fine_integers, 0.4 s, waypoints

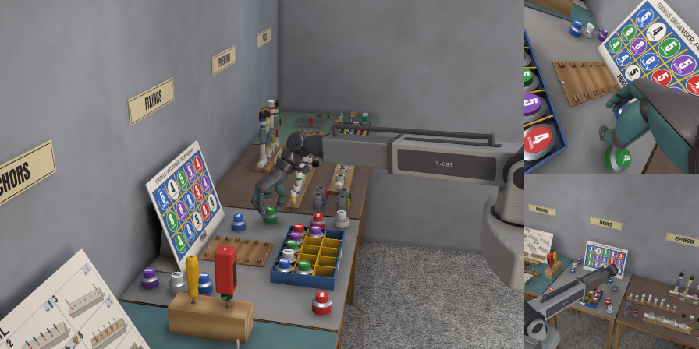R 748 -193 890, -2 0 -100, 86 51 -1, 37, tips 15 21 122, 24 73 123, 7 73 122, -9 32 78, -19 33 70. Base. Camera 428 1379 1639, 20 -91 -36, -98 -21 -1
74845,-19273,89044,-15427,-27197,80,3676,1486,2148,12178,2388,7332,12316,662,7316,12249,-905,3182,7841,-1866,3256,7040,0,0,0

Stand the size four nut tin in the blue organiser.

81686,-20507,88887,-22544,-21927,-5,3760,1435,2093,12182,2386,7338,12315,662,7412,12342,-913,3154,7762,-1769,3213,6961,13,-44,5
